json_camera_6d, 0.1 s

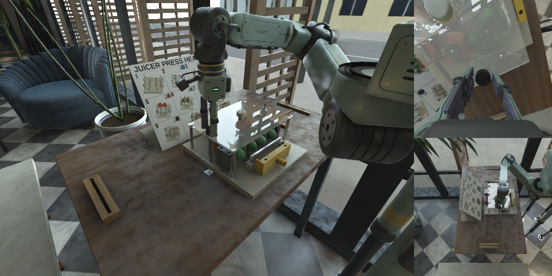R 12 -33 564, 2 84 54, 23 53 -82, 39. Base. Camera 422, -1 -84 -54
{"arm": {"position": [0.012, -0.033, 0.564], "rotation": [0.973, -0.139, 0.182, 0.228, 0.527, -0.819], "gripper": 0.039}, "base": [0.000, 0.000, 0.000]}

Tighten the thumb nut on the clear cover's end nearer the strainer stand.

{"arm": {"position": [0.012, -0.033, 0.564], "rotation": [0.770, -0.357, 0.529, 0.638, 0.411, -0.651], "gripper": 0.039}, "base": [0.000, 0.000, 0.000]}
